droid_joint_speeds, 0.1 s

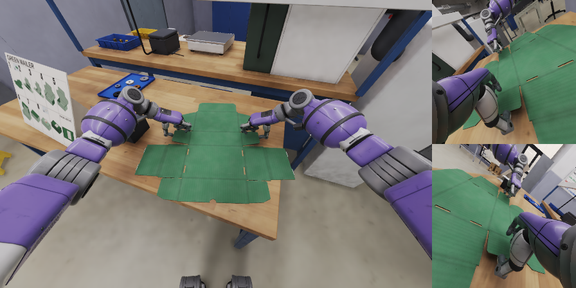R joints 84 36 -55 63 101 -66 -67, 598 -156 22, 3 13 -99, 24 96 14, 32, tips 15 14 108, 16 78 108, 6 43 74, -10 40 66. L joints 80 25 -34 53 84 -80 -74, 609 158 21, 3 -14 -99, -17 97 -14, 32, tips 16 -14 108, 16 -78 107, 6 -44 74, -10 -40 66. Torso joints 401. Base. Head 0 50. Camera 173 0 476, 64 0 -77, 0 -100 0

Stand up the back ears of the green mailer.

[0.09, -0.02, 0.00, 0.05, -0.03, -0.06, 0.13, 0.70, 0.000, 0.000, 0.000, 0.000, 0.000, 0.000, 0.000, 0.000, 0.000, 0.000, 0.000, 0.000, 0.04, 0.01, 0.00, 0.15, -0.02, -0.05, 0.18, 0.70, 0.000, 0.000, 0.000, 0.000, 0.000, 0.000, 0.000, 0.000, 0.000, 0.000, 0.000, 0.000, 0.000, 0.000, 0.000, 0.00, 0.00, 0.00]
